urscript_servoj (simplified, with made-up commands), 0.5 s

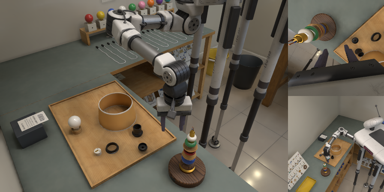R joints -18 101 -96 104 -81 82 37, 416 470 182, 0 1 -100, 99 -11 0, 53. Torso joints 665. Base. Camera 580 1016 762, -10 -78 -61, -99 14 -3
servoj([-0.3115, 1.7569, -1.6670, 1.8105, -1.4169, 1.4276, 0.6401])
rq_move(133)
set_torso([0.665])
set_base([0.000, 0.000, 0.0000])

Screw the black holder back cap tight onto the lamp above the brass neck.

servoj([-0.1329, 1.6363, -1.8142, 1.8050, -1.5625, 1.3114, 0.2754])
set_base([0.000, 0.000, 0.0001])
